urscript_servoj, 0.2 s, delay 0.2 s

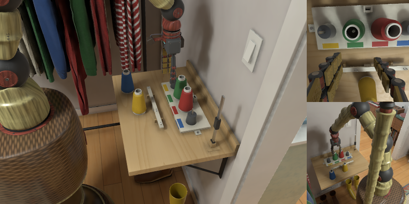R joints -5 14 29 93 1 43 12, 603 66 159, 1 0 -100, -15 -99 0, 62. Torso joints 245. Base. Camera 221 -722 786, 27 69 -67, 93 -37 0
servoj([-0.0817, 0.2463, 0.5027, 1.6189, 0.0251, 0.7494, 0.2150])
rq_move(136)
set_torso([0.245])
set_base([0.000, 0.000, 0.0000])

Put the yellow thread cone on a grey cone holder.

servoj([-0.1002, 0.0356, 0.5622, 1.8556, 0.0248, 0.6667, 0.2325])
set_base([0.000, 0.000, 0.0001])
